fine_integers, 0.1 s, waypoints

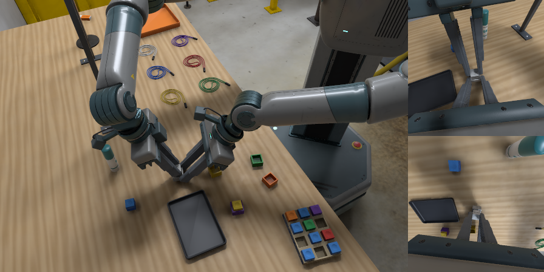R 623 -428 49, -16 31 -94, -90 -43 0, 21. L 612 -406 18, 27 -54 -80, -90 -44 0, 28. Camera 1004 -203 718, -58 -21 -78, -30 95 -3
62297,-42838,4925,-24755,15556,4476,2080,61152,-40586,1750,22875,-14232,7705,2825

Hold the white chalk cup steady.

62228,-42788,3978,-24814,15389,4391,27,61145,-40553,1808,22893,-14225,7720,125
